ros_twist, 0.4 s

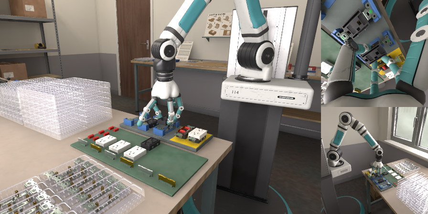R 379 -262 816, -8 1 -100, 17 99 0, 38, tips 0 -28 146, 112 -37 129, 16 22 147, -16 22 147, -111 -36 130. Base. Camera 1071 61 1103, -85 -43 -30, -45 89 0

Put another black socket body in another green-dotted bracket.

twist: {linear: {x: -0.010, y: 0.005, z: -0.007}, angular: {x: 0.00, y: 0.00, z: 0.00}}
gripper: {position: 0.024}
thumb: {thumb_x: 0.000, thumb_y: 0.000, thumb_z: 0.000}
index: {index_x: 0.000, index_y: 0.000, index_z: 0.000}
middle: {middle_x: 0.000, middle_y: 0.000, middle_z: 0.000}
ring: {ring_x: 0.000, ring_y: 0.000, ring_z: 0.000}
little: {little_x: 0.000, little_y: 0.000, little_z: 0.000}
cmd_vel: {linear: {x: 0.000, y: 0.000}, angular: {z: 0.000}}
